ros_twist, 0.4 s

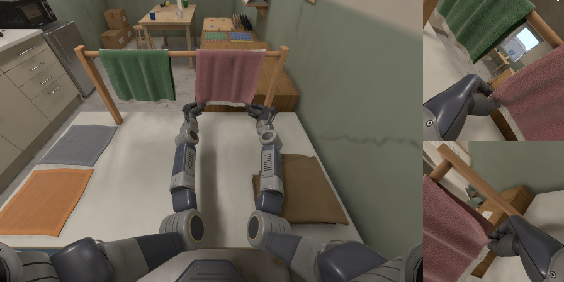R 754 -173 966, 76 64 -9, 64 -77 -7, 0, tips 15 42 125, 22 52 126, 3 48 126, -12 47 122, -28 49 109. L 757 43 970, 76 -65 -9, -64 -76 8, 0, tips 17 -40 125, 22 -54 127, 8 -51 126, -13 -47 122, -28 -50 110. Base. Head 0 48. Camera 114 0 1436, 67 0 -75, 0 -100 0

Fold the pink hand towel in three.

right_twist: {linear: {x: -0.107, y: -0.004, z: 0.027}, angular: {x: -0.01, y: 0.33, z: 0.00}}
right_gripper: {position: 0.000}
right_thumb: {thumb_x: 0.000, thumb_y: 0.000, thumb_z: 0.000}
right_index: {index_x: 0.000, index_y: 0.000, index_z: 0.000}
right_middle: {middle_x: 0.000, middle_y: 0.000, middle_z: 0.000}
right_ring: {ring_x: 0.000, ring_y: 0.000, ring_z: 0.000}
right_little: {little_x: 0.000, little_y: 0.000, little_z: 0.000}
left_twist: {linear: {x: -0.112, y: 0.008, z: 0.025}, angular: {x: 0.01, y: 0.33, z: 0.00}}
left_gripper: {position: 0.000}
left_thumb: {thumb_x: 0.000, thumb_y: 0.000, thumb_z: 0.000}
left_index: {index_x: 0.000, index_y: 0.000, index_z: 0.000}
left_middle: {middle_x: 0.000, middle_y: 0.000, middle_z: 0.000}
left_ring: {ring_x: 0.000, ring_y: 0.000, ring_z: 0.000}
left_little: {little_x: 0.000, little_y: 0.000, little_z: 0.000}
cmd_vel: {linear: {x: 0.000, y: 0.000}, angular: {z: 0.000}}
head: {pan: 0.00, tilt: 0.00}
